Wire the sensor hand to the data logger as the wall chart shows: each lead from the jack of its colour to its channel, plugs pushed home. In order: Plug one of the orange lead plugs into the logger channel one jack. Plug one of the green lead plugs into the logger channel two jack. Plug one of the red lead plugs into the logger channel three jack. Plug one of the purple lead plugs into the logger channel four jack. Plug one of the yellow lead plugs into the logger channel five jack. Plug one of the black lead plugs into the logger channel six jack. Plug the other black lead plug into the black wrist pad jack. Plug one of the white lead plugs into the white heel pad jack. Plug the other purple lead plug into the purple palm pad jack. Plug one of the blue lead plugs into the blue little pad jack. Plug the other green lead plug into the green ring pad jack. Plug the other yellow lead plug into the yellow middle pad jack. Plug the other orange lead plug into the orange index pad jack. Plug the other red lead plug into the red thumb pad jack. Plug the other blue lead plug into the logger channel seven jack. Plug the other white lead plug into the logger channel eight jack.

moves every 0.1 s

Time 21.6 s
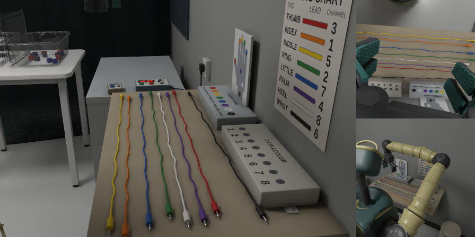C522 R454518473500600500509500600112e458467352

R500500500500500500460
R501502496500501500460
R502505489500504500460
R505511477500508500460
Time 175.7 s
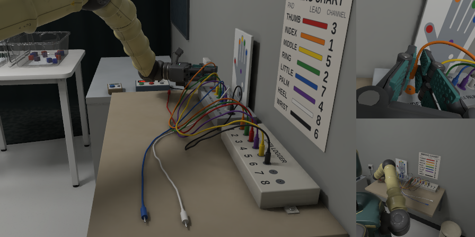C522 R529579545598500479479500402010e447504466

hold
hold
R500505496
R500510494
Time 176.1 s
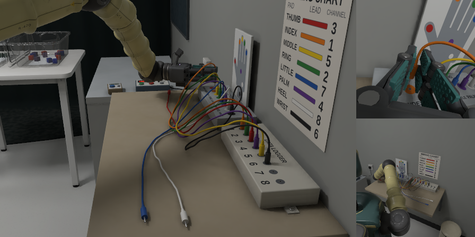C522 R529580544598500479479500402010e447504466

R500511495
R500507498
R499506500
R500507500
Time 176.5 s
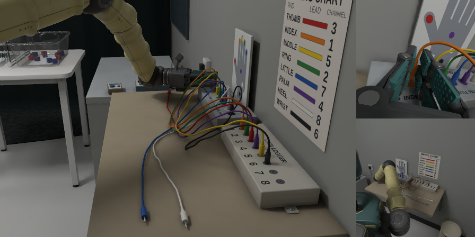C522 R529584543598500479479500402010e447506466

R500509500e503509501
R500510500e503509501
R500511500e502508500
R500513500
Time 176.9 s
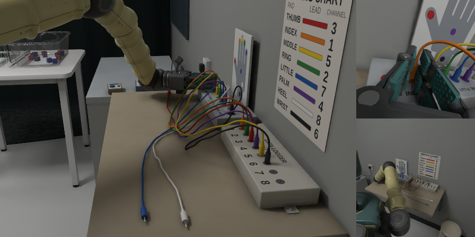C522 R529586543598499479479500402010e448509467

hold
hold
R500504500
R500500500
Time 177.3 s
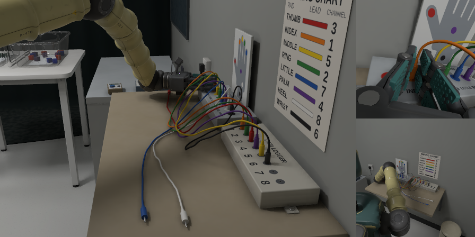C522 R529587543598498479479500402010e448510467

R500499500
hold
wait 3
R499498500
hold
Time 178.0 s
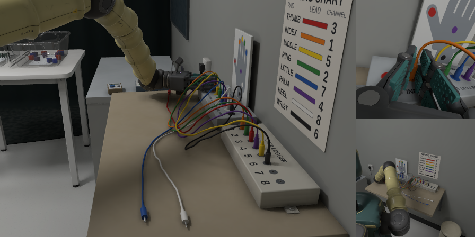C522 R529587543598500479479500402010e448509467

hold
R499498500500500500514
R499498500500500500513
hold
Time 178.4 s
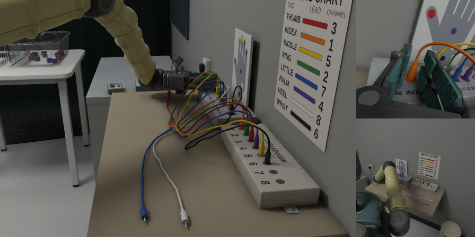C522 R529586543598500479479500402023e448508466

hold
R500501500
hold
hold
R494498501
